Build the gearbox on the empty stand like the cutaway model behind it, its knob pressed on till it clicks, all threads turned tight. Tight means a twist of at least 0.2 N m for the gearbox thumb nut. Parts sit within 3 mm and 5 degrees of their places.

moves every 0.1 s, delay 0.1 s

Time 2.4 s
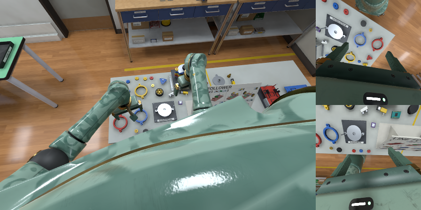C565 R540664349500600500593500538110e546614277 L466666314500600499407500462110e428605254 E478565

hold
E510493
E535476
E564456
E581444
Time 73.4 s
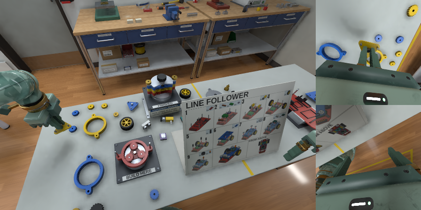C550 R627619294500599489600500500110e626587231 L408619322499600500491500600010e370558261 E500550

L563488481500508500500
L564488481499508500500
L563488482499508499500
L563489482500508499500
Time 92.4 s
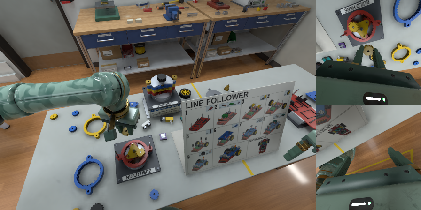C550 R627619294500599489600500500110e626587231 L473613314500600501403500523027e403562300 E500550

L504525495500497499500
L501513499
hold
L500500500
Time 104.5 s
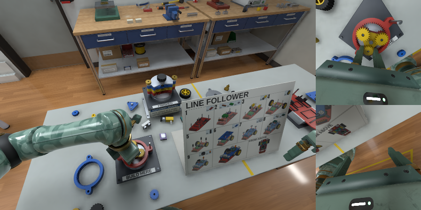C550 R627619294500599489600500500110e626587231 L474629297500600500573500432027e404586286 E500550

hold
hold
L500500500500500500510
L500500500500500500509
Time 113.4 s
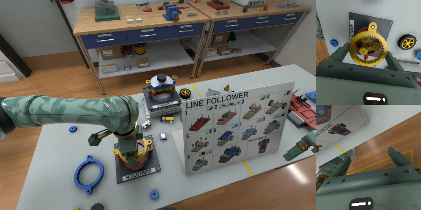C550 R627619294500599489600500500110e626587231 L479621302500600500479500598103e407566300 E500550

L500502499
L500504499
L500505499
L500505499
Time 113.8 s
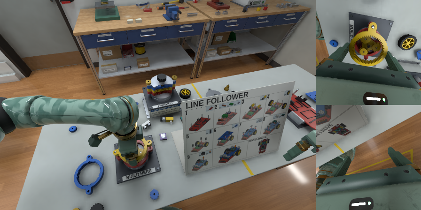C550 R627619294500599489600500500110e626587231 L479622302500600501479499598103e407567300 E500550

L500505499
L500505499
L500505499
L500505499
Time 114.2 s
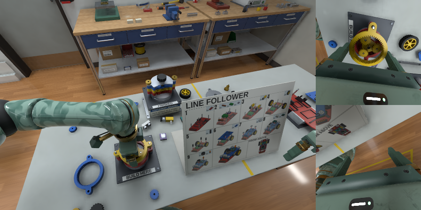C550 R627619294500599489600500500110e626587231 L479624302500600501479499598103e407569299 E500550

L500505499
L500506499
L500505499
L500505499
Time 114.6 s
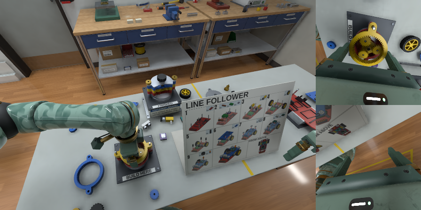C550 R627619294500599489600500500110e626587231 L479626302500600501479499598103e407570298 E500550

L500505499
L500505499
L500505499
L500504499
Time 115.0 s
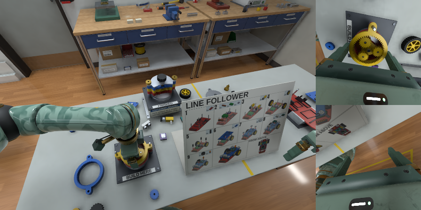C550 R627619294500599489600500500110e626587231 L479629302500600501479499598103e407572297 E500550

L500504499
hold
L499502499500499500500
hold
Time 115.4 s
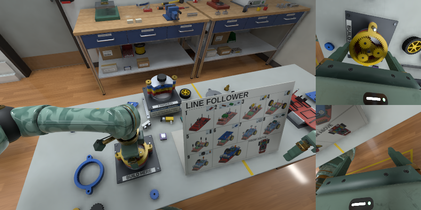C550 R627619294500599489600500500110e626587231 L479630302500600500479500598103e407572297 E500550

hold
L500499500500500500500
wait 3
L500500499500500500510
hold
hold
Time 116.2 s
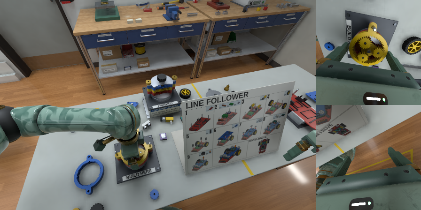C550 R627619294500599489600500500110e626587231 L479630302500600500479500598110e407572297 E500550

hold
L499497500
L499490500
L499478500
L499460502
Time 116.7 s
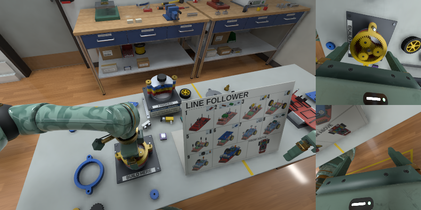C550 R627619294500599489600500500110e626587231 L479627302500600500479500598110e407571298 E500550

L498453511500502500500
L495470534500506501500
L491494554500509501500e500500500
L489508564500511500500e504513498
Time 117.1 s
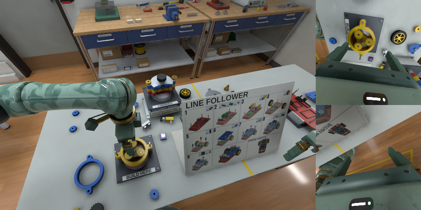C550 R627619294500599489600500500110e626587231 L477613312500600500485500599110e406560302 E500550

L489513566500512500460e509515500
L489514566501512500460
L489515565501512500460
L489515566501512500460
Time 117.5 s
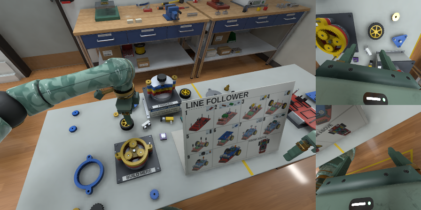C550 R627619294500599489600500500110e626587231 L473618339500600499502501600057e410565302 E500550

L489517563501511500465
L490522558502510500500
L492526547502508500500
L495527527502505501500
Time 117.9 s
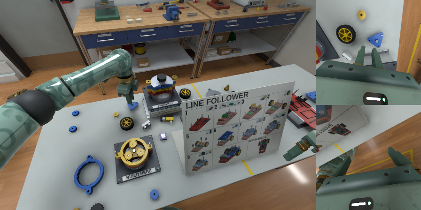C550 R627619294500599489600500500110e626587231 L468627365500600499517501598020e424567306 E500550

L497522509
L499513501
hold
hold
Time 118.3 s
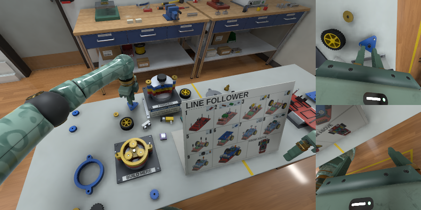C550 R627619294500599489600500500110e626587231 L468634369500600500520500598020e432570307 E500550

L499500500
L499502500
L499507501
L499512501
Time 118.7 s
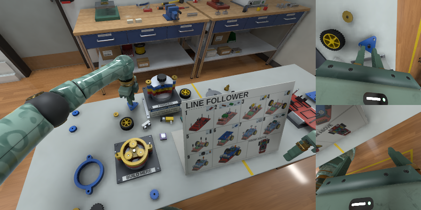C550 R627619294500599489600500500110e626587231 L467635369500600500520500598020e432570307 E500550

L498515501
L499513500
L500507500
hold
